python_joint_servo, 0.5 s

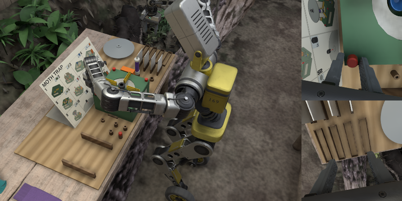R joints 114 65 -106 94 -80 95 -62, 446 -364 217, 0 0 -100, 100 1 0, 55. L joints 103 30 -109 78 -76 81 -59, 528 166 147, 0 0 -100, -97 25 0, 29. Torso joints 348. Base. Camera -113 1003 1289, 24 -60 -76, -92 -40 3
right.servo_j([1.988, 1.130, -1.844, 1.644, -1.390, 1.662, -1.084])
right.gripper.move(0.055)
left.servo_j([1.799, 0.523, -1.895, 1.358, -1.331, 1.409, -1.037])
left.gripper.move(0.029)
torso.move(0.348)
base.move(0.000, 0.000, 0.000)

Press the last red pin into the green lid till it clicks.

left.servo_j([1.854, 0.563, -1.872, 1.408, -1.308, 1.465, -1.029])
